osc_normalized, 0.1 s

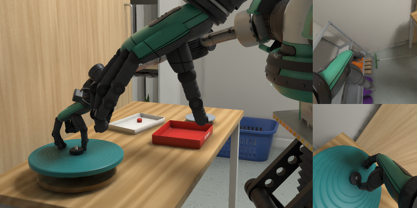R 608 -224 883, -2 0 -100, 92 -40 -2, 53, tips 13 9 124, 24 77 125, 6 77 125, -10 40 66, -22 39 60. L 404 437 1150, 0 0 -100, -100 0 0, 96, tips 15 12 123, 21 -106 124, 4 -106 125, -13 -107 122, -28 -104 102. Base. Camera 423 933 1292, -5 -97 -25, -100 5 -1

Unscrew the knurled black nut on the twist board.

[0.054, 0.037, -0.001, 0.000, 0.000, 0.000, 0.09, 0.003, 0.007, -0.001, 0.000, 0.000, 0.000, 0.000, 0.000, 0.000, 0.000, 0.000, 0.000, 0.000, 0.000, 0.000, 0.000, 0.000, 0.000, 0.000, 0.000, 0.000, -1.00, 0.000, 0.000, 0.000, 0.000, 0.000, 0.000, 0.000, 0.000, 0.000, 0.000, 0.000, 0.000, 0.000, 0.000, 0.000, 0.000, 0.000, 0.000]
